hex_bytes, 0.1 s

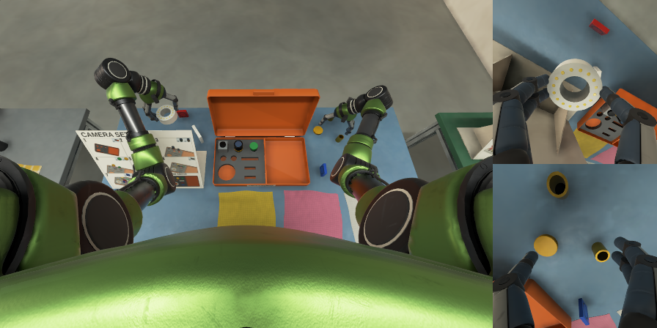R 432 790 501, 2 100 -1, 94 -2 -35, 114, tips 0 -66 146, 12 66 147, -12 64 147. L -338 651 484, 0 100 0, 88 0 47, 72, tips 0 45 145, 12 -44 146, -12 -44 146. Base. Head 0 69. Camera 854, 0 93 36, 100 0 0

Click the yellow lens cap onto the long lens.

7FE7CB7FD7FC7FD81E2AB80081C7FF8007EE7FF8007EB7FE8008008008008008008C6800800800800800800800800800800800800800800
